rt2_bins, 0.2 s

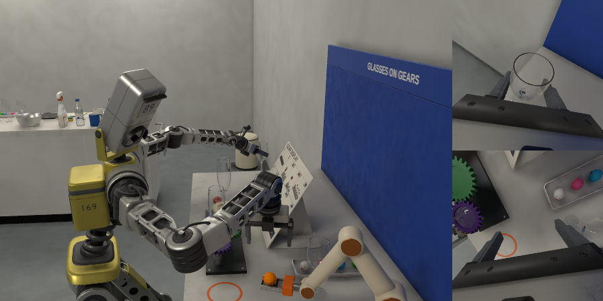R 431 -335 143, 12 22 -97, 89 -45 0, 107. L 744 484 124, 85 17 -50, 19 -98 0, 62. Base. Camera 5 -1307 769, 28 91 -31, 95 -30 -2

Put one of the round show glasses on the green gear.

0 128 128 128 129 129 128 6 127 127 135 128 128 127 118 128 128 128
